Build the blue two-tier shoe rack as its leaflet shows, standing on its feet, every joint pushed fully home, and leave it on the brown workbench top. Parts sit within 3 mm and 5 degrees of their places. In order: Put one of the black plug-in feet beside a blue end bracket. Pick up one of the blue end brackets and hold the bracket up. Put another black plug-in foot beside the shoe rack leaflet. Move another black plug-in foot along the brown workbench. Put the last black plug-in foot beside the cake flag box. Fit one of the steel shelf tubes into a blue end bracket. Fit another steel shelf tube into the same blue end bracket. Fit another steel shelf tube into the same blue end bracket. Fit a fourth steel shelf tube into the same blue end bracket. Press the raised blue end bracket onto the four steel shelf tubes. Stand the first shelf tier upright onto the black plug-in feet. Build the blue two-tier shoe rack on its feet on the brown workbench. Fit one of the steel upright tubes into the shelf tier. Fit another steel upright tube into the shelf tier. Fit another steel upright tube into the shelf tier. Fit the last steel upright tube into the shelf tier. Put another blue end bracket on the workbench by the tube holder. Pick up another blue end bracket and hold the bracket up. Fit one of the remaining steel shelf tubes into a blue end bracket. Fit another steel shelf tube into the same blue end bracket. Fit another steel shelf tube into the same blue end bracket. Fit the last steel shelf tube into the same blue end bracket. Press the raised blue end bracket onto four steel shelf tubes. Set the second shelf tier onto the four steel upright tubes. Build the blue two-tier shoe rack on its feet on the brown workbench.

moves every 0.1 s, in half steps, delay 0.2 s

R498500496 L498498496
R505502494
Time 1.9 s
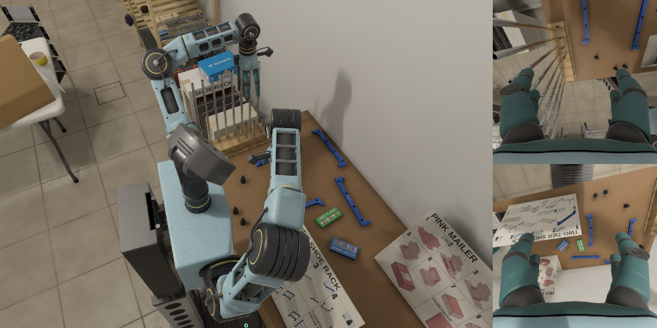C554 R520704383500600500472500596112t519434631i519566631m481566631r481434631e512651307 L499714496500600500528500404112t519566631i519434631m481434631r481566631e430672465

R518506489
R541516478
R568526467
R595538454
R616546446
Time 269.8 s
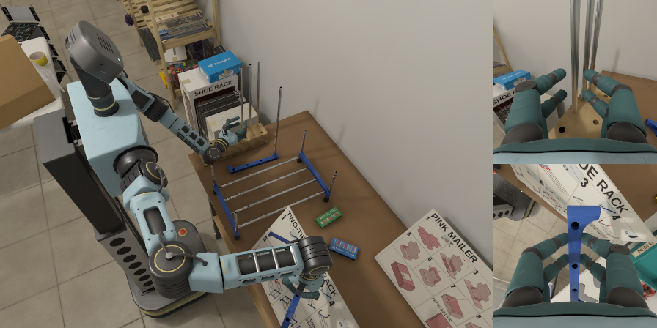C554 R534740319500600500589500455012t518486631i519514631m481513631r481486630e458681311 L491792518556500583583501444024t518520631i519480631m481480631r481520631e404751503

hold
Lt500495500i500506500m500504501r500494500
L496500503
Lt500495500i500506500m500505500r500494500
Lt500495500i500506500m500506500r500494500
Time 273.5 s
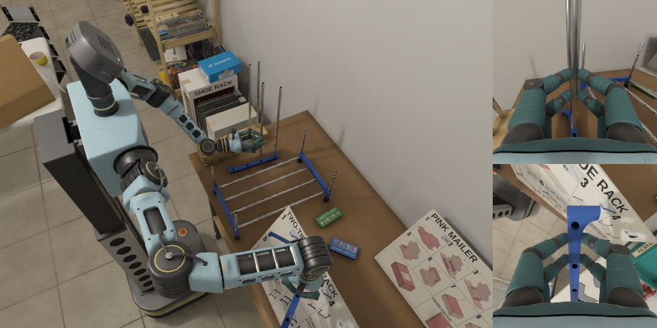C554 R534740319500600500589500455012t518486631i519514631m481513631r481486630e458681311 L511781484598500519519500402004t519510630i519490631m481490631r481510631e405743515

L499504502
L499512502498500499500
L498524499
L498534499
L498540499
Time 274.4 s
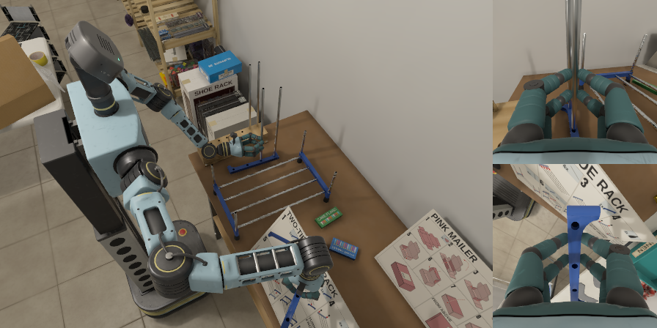C554 R534740319500600500589500455012t518486631i519514631m481513631r481486630e458681311 L512790484598500519519499402004t519510630i519490631m481490631r481510631e406746510

L497512501
hold
hold
hold
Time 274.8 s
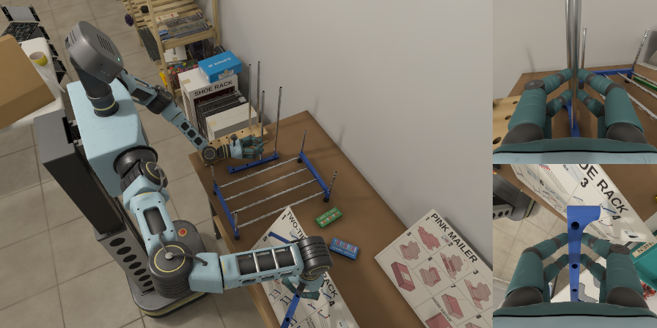C554 R534740319500600500589500455012t518486631i519514631m481513631r481486630e458681311 L512791484598500519519500402004t519510631i519490632m481490631r481510631e407747509

hold
Lt500494498i501511496m501510496r501490496
Lt499500500i500501500m500499500r500499500
Lt500502500i500498500m500498500r500502500
Lt500504500i500496500m500496500r500504500
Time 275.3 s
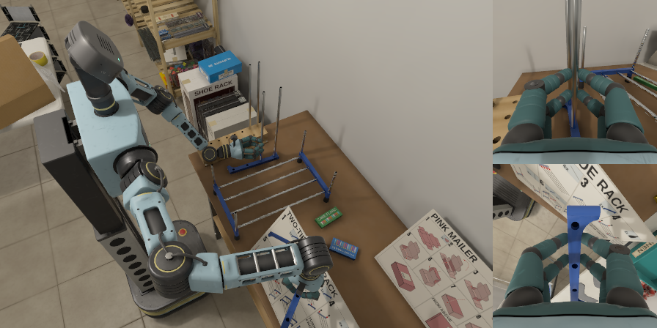C554 R534740319500600500589500455012t518486631i519514631m481513631r481486630e458681311 L512792484598500519519500402006t518511631i519489632m481488632r481511632e407747509

Lt500509500i500490499m500492500r500509500
Lt500508500r500509500
Lt500505500i500494499r500506499
Li500498499
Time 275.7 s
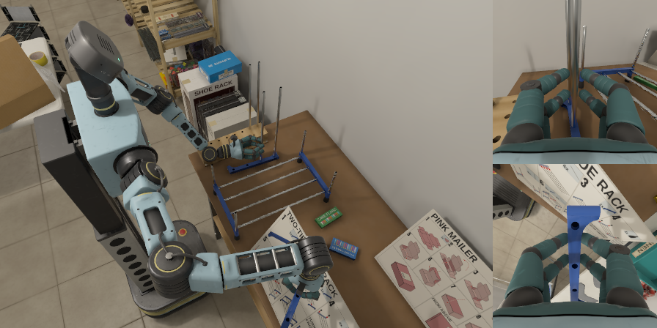C554 R534740319500600500589500455012t518486631i519514631m481513631r481486630e458681311 L512792484598500519519500402023t518520631i519480631m481481632r481519632e407747509

L493498501
L485498499i500501500e499498506
L471498499e490498515
L454496498e478498522
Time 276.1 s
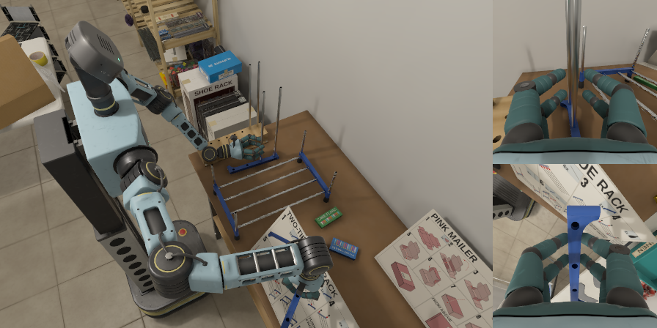C554 R534740319500600500589500455012t518486631i519514631m481513631r481486630e458681311 L511792484598500519519500402024t518520631i519480631m481480632r481520631e406747509

L440494508500502500500
L429488527499506502500
L427484558499508502500
L429482590499510502500e437456583
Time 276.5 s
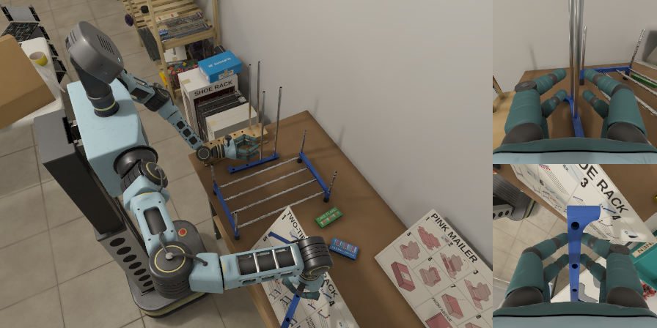C554 R534740319500600500589500455012t518486631i519514631m481513631r481486630e458681311 L503791485598501518518500402024t518520631i519480631m481480632r481520631e401746515

L433486617500508500500e440448582
L439494633e445446571
L448506633501500498500e455458551
L461514624502494496500e470472530
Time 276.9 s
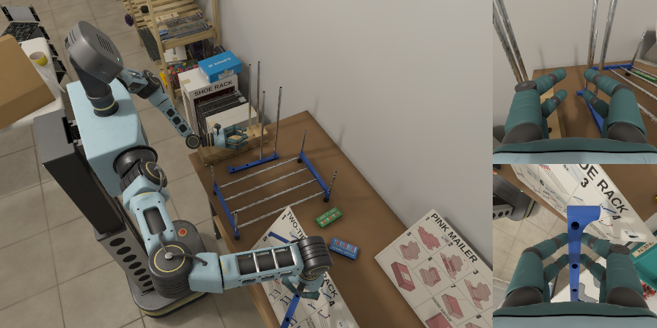C554 R534740319500600500589500455012t518486631i519514631m481513631r481486630e458682311 L491789504599502513513499401024t518520631i519480631m481480632r481520631e391738528

L473520600502490496500
L486518573502490496500
L493514546501492498500
L497508525
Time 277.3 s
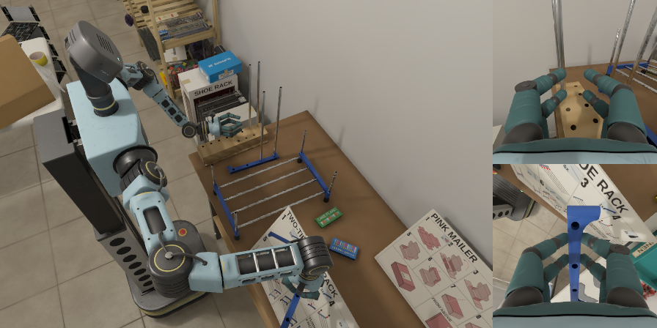C554 R534740319500600500589500455012t518486631i519514631m481513631r481486630e458681311 L487792520598500517517500402024t518520631i519480631m481480632r481520631e387735532

hold
hold
hold
hold
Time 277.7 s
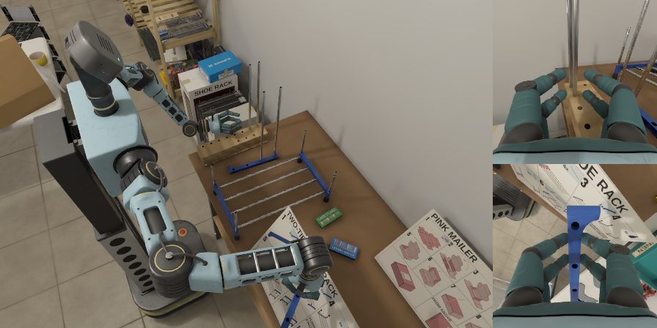C554 R534740319500600500589500455012t518486631i519514631m481513631r481486630e458681311 L487793522598500519519500402024t518520631i519480631m481480632r481520631e387735531

L508500502
L519500503
L533498505
L543498508
L549498509
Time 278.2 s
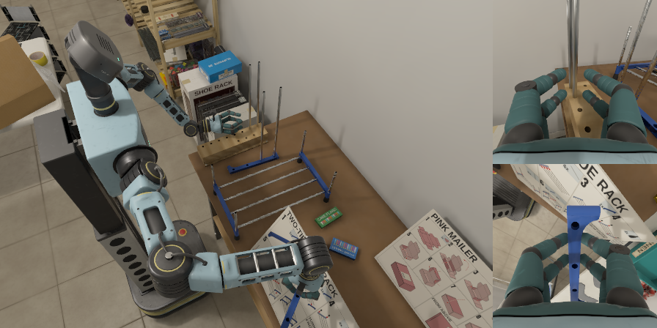C554 R534740319500600500589500455012t518486631i519514631m481513631r481486630e458681311 L491793522598500519519500402024t518520631i519480631m481480632r481520631e389736531

L547498510
L538498508
L526500506
hold
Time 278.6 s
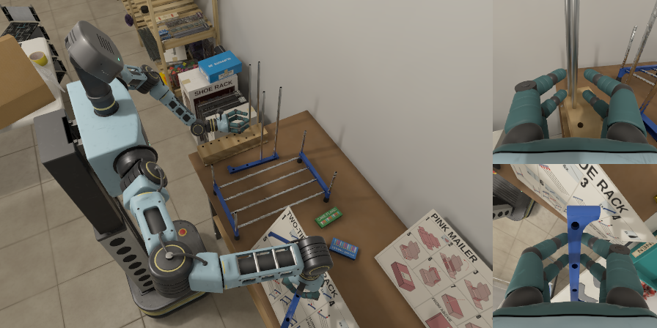C554 R534740319500600500589500455012t518486631i519514631m481513631r481486630e458681311 L498793523598500519519500402024t518520631i519480631m481480632r481520631e394737528

hold
Rt500518492r500529483
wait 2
L497498501t500495500i500505500m500506499r500496500
hold
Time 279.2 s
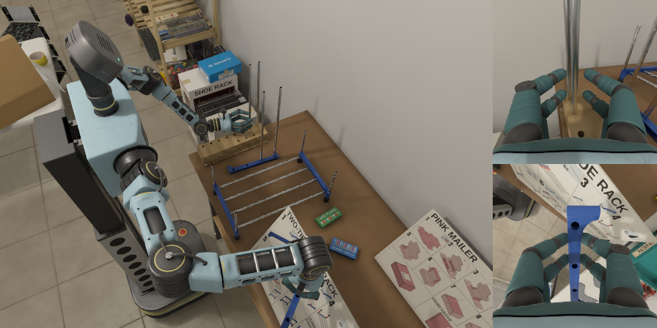C554 R534740319500600500589500455012t518486631i519514631m481513631r481486630e458681311 L500793524598500519519500402024t518520631i519480631m481480632r481520631e395737527

L497496501t500495500i500505500m500506500
Lt500495500i500505500m500505500r500496501
L497498501t500495500i500505500m500505500
Lt500495500i500505500m500505500r500496500
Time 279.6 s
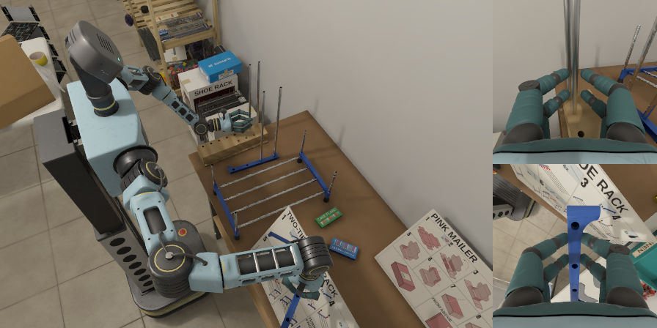C554 R534740319500600500589500455012t518486631i519514631m481513631r481486630e458681311 L500793524598500519519500402012t518514631i519486631m481486631r481516631e395737528

Lt500495500i500505500m500505500r500495500
Lt500501500i500500499m500500499r500495500
Lt500501499i500500499m500500499r500495500
Lt500495498i500506498m500506498r500496498
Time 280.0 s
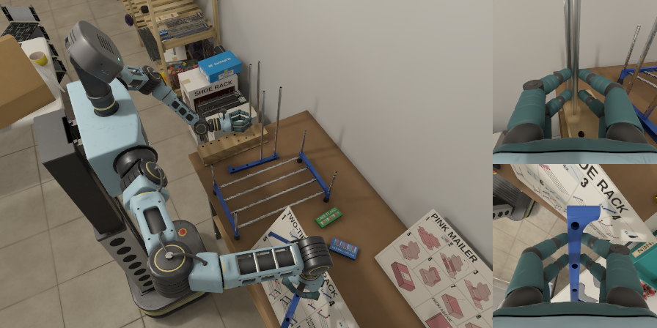C554 R534740319500600500589500455012t518486631i519514631m481513631r481486630e458681311 L500793524598500519519500402007t518511632i519488632m481488632r481512631e395737528

Lt500490497i500514495m500514495r500489495
Lt500486495i500520491m500521491r500483491
L497494501t500486494i500521490m500521490r500481490
L497484501
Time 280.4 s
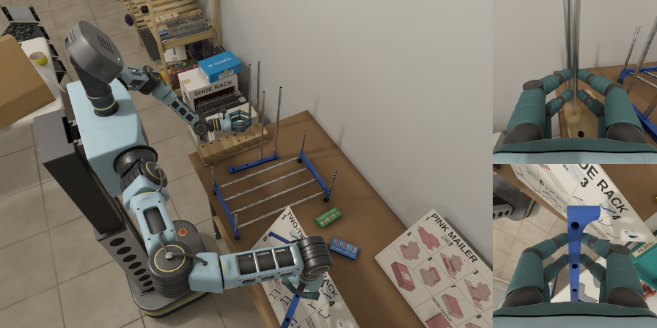C554 R534740319500600500589500455012t518486631i519514631m481513631r481486630e458681311 L500793524598500519519500402004t518510631i519489631m481490631r481510631e395737528

L497464501r500482491e493482519
L497444501e486472529
L496426496e479464534
L492416485499502497500e473462536
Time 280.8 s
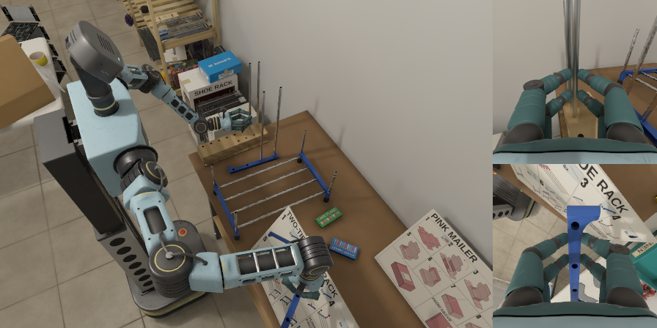C554 R534740319500600500589500455012t518486631i519514631m481513631r481486630e458681311 L500787524598500519519500402004t518510631i519490631m481490631r481510631e393735530

L489418463497506496500
L486432437497510496500
L483454412497510496500
L482480386497510496500
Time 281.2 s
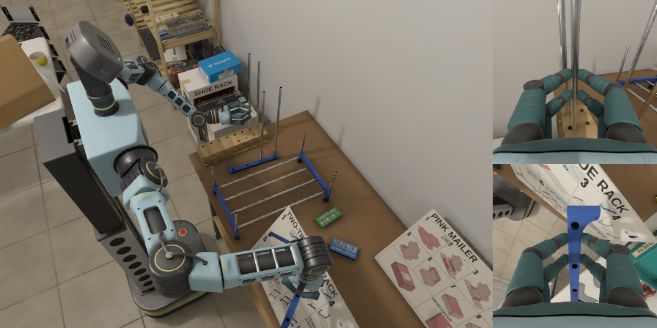C554 R534740319500600500589500455012t518486631i519514631m481513631r481486630e458682311 L498776519599500517517499401004t518510631i519490631m481489631r481510631e389729535

L482502369
L485516359499500497500e533552452
L490526363500496500500e541556440
L492532376502492501500m500521489r500484492e543556432
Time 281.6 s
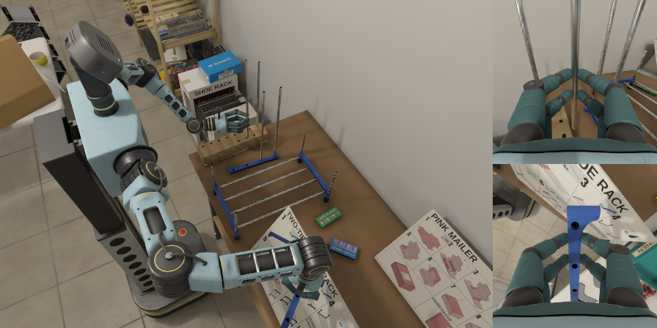C554 R534740319500600500589500455012t518486631i519514631m481513631r481486630e458682311 L496775496599499514514498401004t518510631i519490631m481489631r481510631e391734531

L496532400503492504500
L496526427503492504500
L496518454
hold
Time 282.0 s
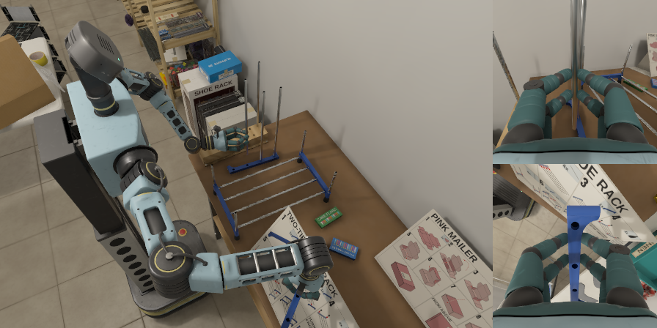C554 R534740319500600500589500455012t518486631i519514631m481513631r481486630e458681311 L496779481598500518518500402004t518510631i519490631m481490631r481510631e397743521

L497504492
hold
hold
hold
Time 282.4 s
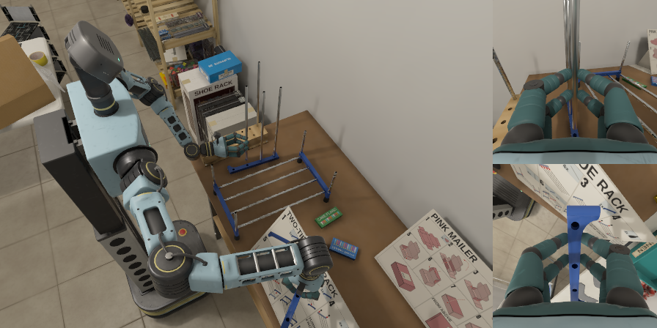C554 R534740319500600500589500455012t518486631i519514631m481513631r481486630e458681311 L496781478598500519519500402004t518510631i519490631m481490631r481510631e397744519

L498506499
L500514500
L501526498
L501534498
L501542498
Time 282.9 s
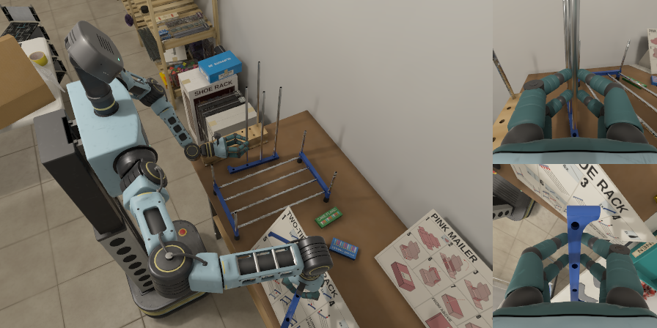C554 R534740319500600500589500455012t518486631i519514631m481513631r481486630e458681311 L496783478598500519519500402004t518510631i519490631m481490631r481510631e398745518

L500542500503500499500
L500536500
L497526501
L497518501
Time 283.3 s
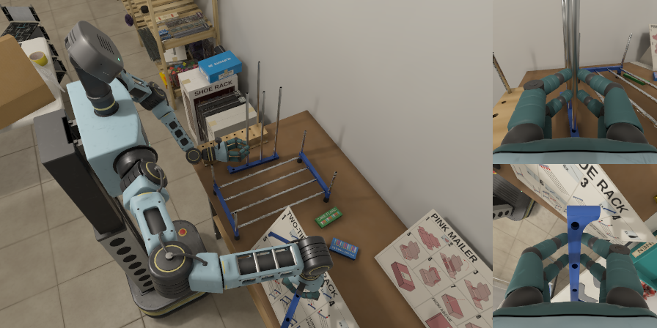C554 R534740319500600500589500455012t518486631i519514631m481513631r481486630e458681311 L497789478598499519519501402004t518510631i519490631m481490631r481510631e399747514

L497512501499498502500
hold
hold
hold
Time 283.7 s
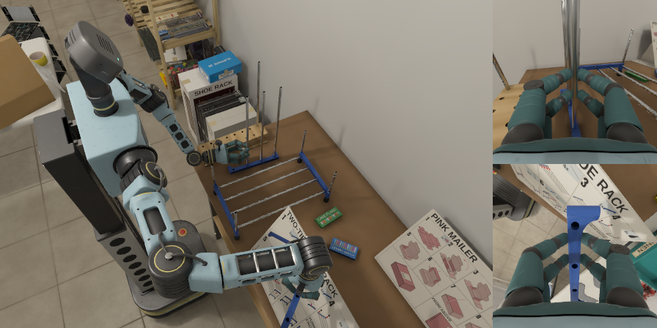C554 R534740319500600500589500455012t518486631i519514631m481513631r481486630e458681311 L497792478598500519519501402004t518510631i519490631m481490631r481510631e399748512

hold
L497502501t500493497i500511495m500511495r500492497
Lt499500500i500499500m500499500r500501500
Lt500502500i500498500m500498500r500502500
Lt500504500i500496500m500496500r500504500
Lt500510500i500492500m500492500r500509500
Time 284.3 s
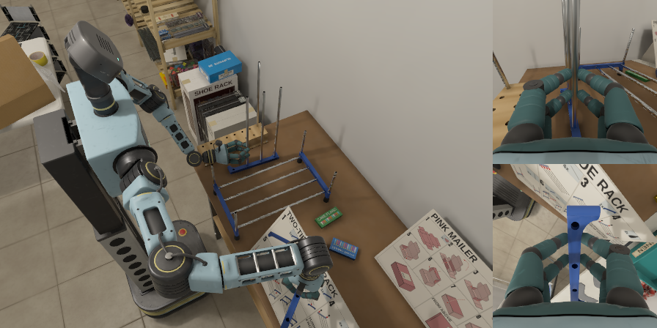C554 R534740319500600500589500455012t518486631i519514631m481513631r481486630e458681311 L497792478598500519519501402006t518511631i519488631m481488631r481511631e399748512

Li500492500m500492500
Lt500505500i500495500m500495500r500505500
hold
hold
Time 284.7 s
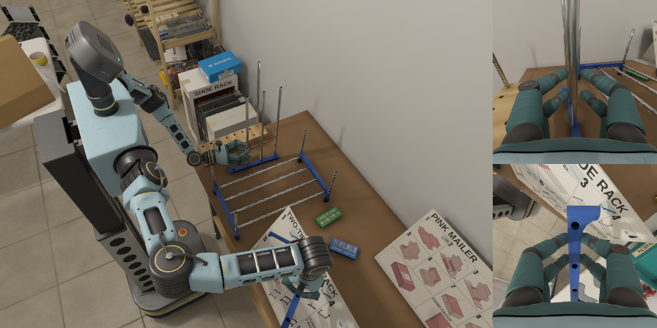C554 R534740319500600500589500455012t518486631i519514631m481513631r481486630e458681311 L497792478598500519519501402023t518520631i519481632m481481631r481519631e399748512

hold
L493498501
L485498499e499498506
L470498498501502498500e491496513
L453496501500504500500
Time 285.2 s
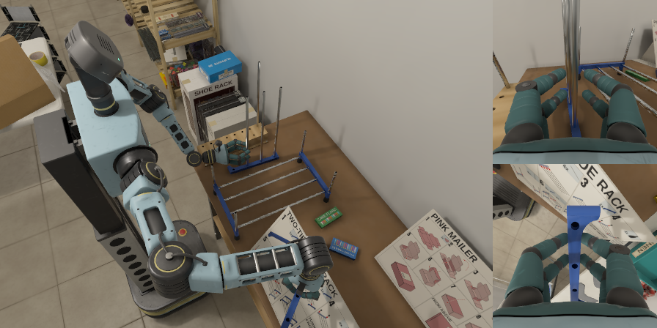C554 R534740319500600500589500455012t518486631i519514631m481513631r481486630e458681311 L495792478598500519519501402024t518520631i519480632m481480631r481520631e399748512

L445496517502506501500
L444494541503510504500
L459492578504514506500
L480490613504516506500e465438581
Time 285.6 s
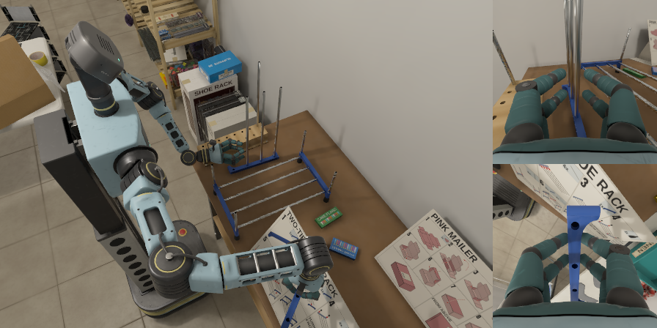C554 R534740319500600500589500455012t518486631i519514631m481513631r481486630e458682311 L487792481599502515515502401024t518520631i519480632m481480631r481520631e394746518

L500492640502512505500e474434574
L516496657e485442557
L530502660498498499500e498460535
L545506652497490496500e516480512
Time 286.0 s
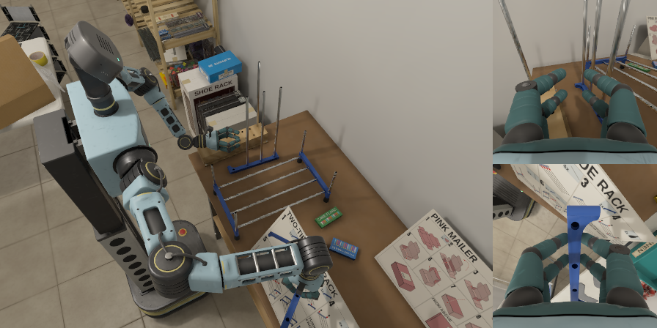C554 R534740319500600500589500455012t518486631i519514631m481513631r481486630e458682311 L487791500599504509509503400024t518520631i519480632m481480631r481520631e389736530

L561508630496484494500e536498491
L574508603496484494500e553510475
L576506571496486494500e559516467
L574502543
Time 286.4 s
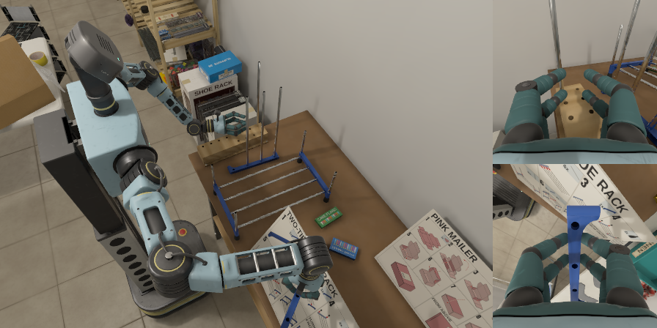C554 R534740319500600500589500455012t518486631i519514631m481513631r481486630e458681311 L498792524599501516516501401024t518520631i519480632m481480631r481520631e393735530

L560500523
L541500511
L524498505
hold
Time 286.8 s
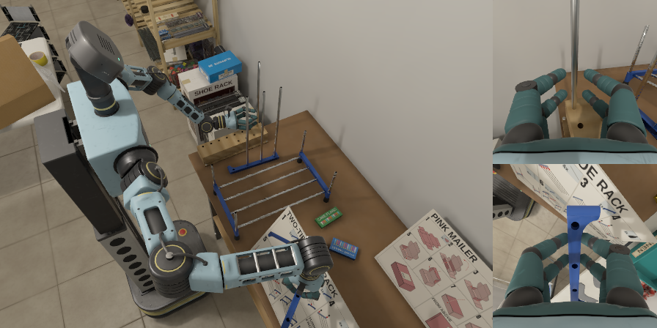C554 R534740319500600500589500455012t518486631i519514631m481513631r481486630e458681311 L507793528598500518518500402024t518520631i519480632m481480631r481520631e401737525

hold
hold
hold
Lt500494500i500506500m500506500r500495500
L497500501
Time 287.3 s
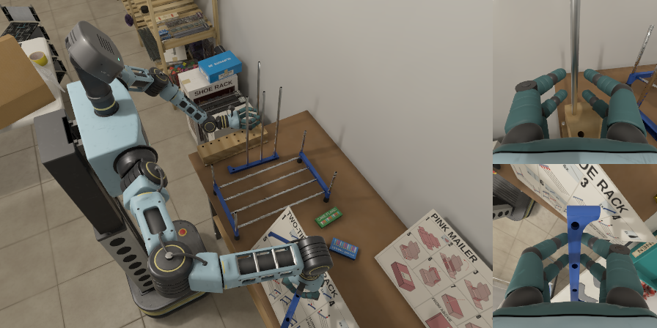C554 R534740319500600500589500455012t518486631i519514631m481513631r481486630e458682311 L509793528598500519519500402024t518520631i519480632m481480631r481520631e402737525

Lt500494500i500506500m500506500r500495500
Lt500494500i500506500m500506500r500495500
Lt500494500i500506500m500506500r500495500
Lt500494500i500506500m500506500r500495500
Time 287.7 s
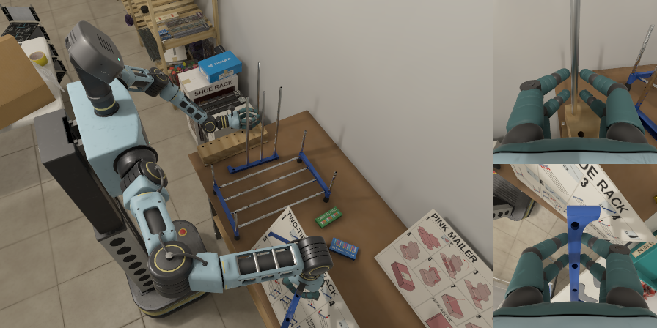C554 R534740319500600500589500455012t518486631i519514631m481513631r481486630e458682311 L509793528598500519519500402010t518513631i519487632m481487631r481514631e403737525

Lt500499499i500501499m500501499r500495500
Lt500496498i500506498m500506498r500497499
Lt500491496i500514494m500513494r500490495
Lt500487494i500520490m500520490r500484491
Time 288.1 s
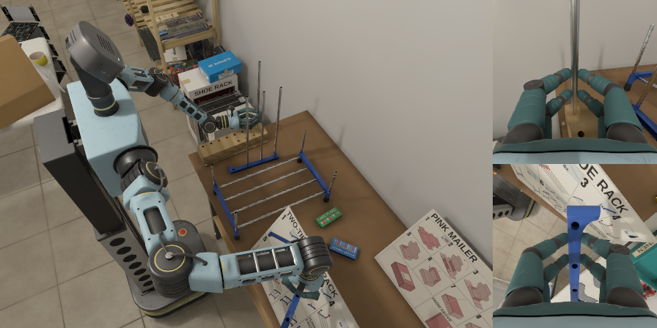C554 R534740319500600500589500455012t518486631i519514631m481513631r481486630e458682311 L509793528598500519519500402006t518511631i519488632m481488632r481511631e403737525

L497498501t500486494i500522489m500522489r500482491
L497490501
L497478501
L497458501
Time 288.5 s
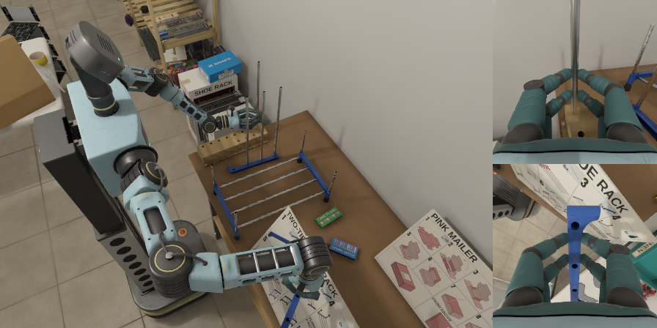C554 R534740319500600500589500455012t518486631i519514631m481513631r481486630e458682311 L509792528598500519519500402004t518510631i519490631m481490631r481510630e402737525

L496438498
L492422494e472462542
L487412487501502498500
L473418469501506498500
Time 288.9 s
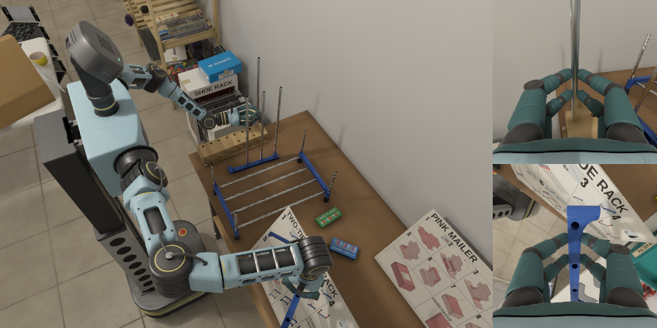C554 R534740319500600500589500455012t518486631i519514631m481513631r481486630e458681311 L508784528598500519519500402004t518510631i519490631m481490631r481510630e399733530

L460432449504510497500
L447452427504516497500
L438470409504518497500
L432488393502520496500e471498508
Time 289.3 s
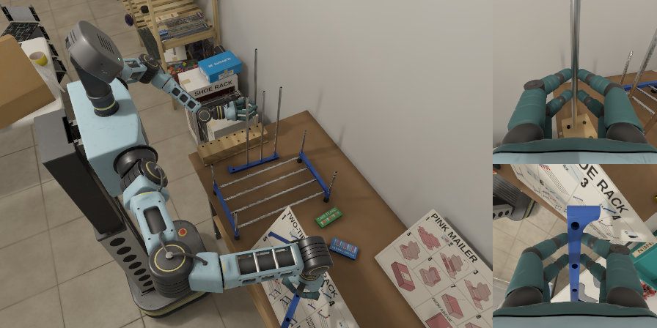C554 R534740319500600500589500455012t518486631i519514631m481513631r481486630e458681311 L503773521599500515515502401004t518510631i519490631m481490631r481510631e392728536

L431498386502520496500e479504501
L434508380501520498500e487512494
L435516379500520500500e493522488
L440522377498518499500e498530481
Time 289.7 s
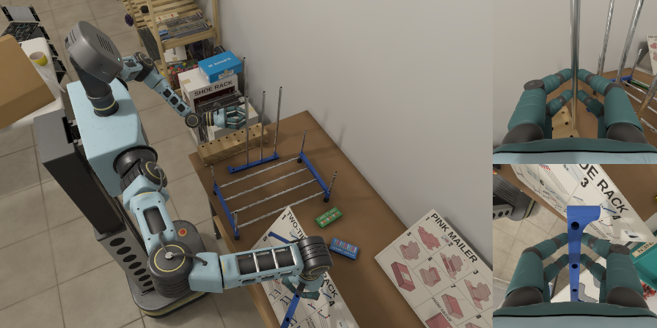C554 R534740319500600500589500455012t518486631i519514631m481513631r481486630e458681311 L493772503600499504504503400004t518510631i519490631m481490631r481510631e387728536

L444530379497516501500e504538473
L452532389497512501500e509540469
L459534406497508501500e511540468
L468532429497506501500
